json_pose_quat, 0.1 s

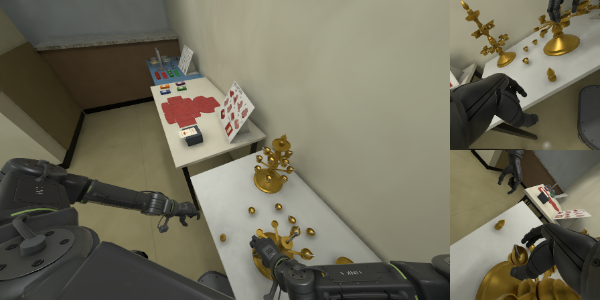R 270 -54 874, 8 1 -100, 68 73 6, 50, tips 12 8 105, 20 70 105, 6 70 106, -9 34 55, -18 34 49. L 305 236 828, -15 -16 -98, -74 68 0, 25, tips 13 -13 105, 13 -66 105, 5 -37 62, -9 -34 55, -18 -33 49. Base. Camera 129 27 1512, 66 22 -72, 32 -95 0
{"right": {"position": [0.270, -0.054, 0.874], "rotation": [0.036, 0.366, 0.930, 0.020], "gripper": 0.050, "thumb": [0.012, 0.008, 0.105], "index": [0.020, 0.070, 0.105], "middle": [0.006, 0.070, 0.106], "ring": [-0.009, 0.034, 0.055], "little": [-0.018, 0.034, 0.049]}, "left": {"position": [0.305, 0.236, 0.828], "rotation": [0.102, 0.399, -0.910, 0.043], "gripper": 0.025, "thumb": [0.013, -0.013, 0.105], "index": [0.013, -0.066, 0.105], "middle": [0.005, -0.037, 0.062], "ring": [-0.009, -0.034, 0.055], "little": [-0.018, -0.033, 0.049]}, "base": [0.000, 0.000, 0.000]}

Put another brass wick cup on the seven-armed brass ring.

{"right": {"position": [0.261, -0.065, 0.892], "rotation": [0.026, 0.372, 0.928, 0.014], "thumb": [0.013, 0.007, 0.105], "little": [-0.018, 0.033, 0.050]}, "left": {"thumb": [0.013, -0.013, 0.104]}}
